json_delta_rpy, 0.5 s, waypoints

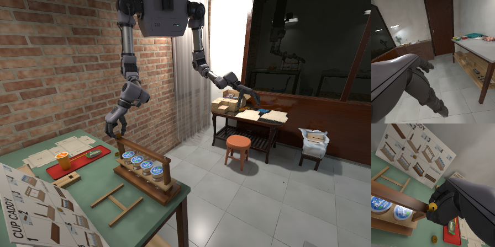R 391 -413 1009, -2 0 -100, 27 -96 0, 21, tips 15 29 124, 22 64 125, 5 66 125, -12 43 56, -28 40 50. L 457 353 1050, 44 -22 -87, -75 -62 -23, 96, tips 15 12 123, 26 -105 124, 5 -106 125, -16 -106 122, -40 -102 103. Base. Camera 1192 -435 1380, -82 40 -40, 45 89 -3

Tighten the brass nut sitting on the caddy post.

{"right": {"position": {"x": -0.3, "y": -2.9, "z": -0.3}, "rotation": {"roll": -1.3, "pitch": -1.2, "yaw": -62.4}, "grip": 0.06, "thumb": {"thumb_x": 2.3, "thumb_y": 19.1, "thumb_z": -6.1}, "index": {"index_x": -1.0, "index_y": -7.8, "index_z": -2.3}, "middle": {"middle_x": 0.0, "middle_y": -9.8, "middle_z": -3.7}, "ring": {"ring_x": 0.1, "ring_y": 0.0, "ring_z": -0.1}, "little": {"little_x": 0.3, "little_y": -0.4, "little_z": 0.4}}, "left": {"position": {"x": 0.2, "y": -0.2, "z": 0.0}, "rotation": {"roll": -0.1, "pitch": 0.0, "yaw": 0.0}}}
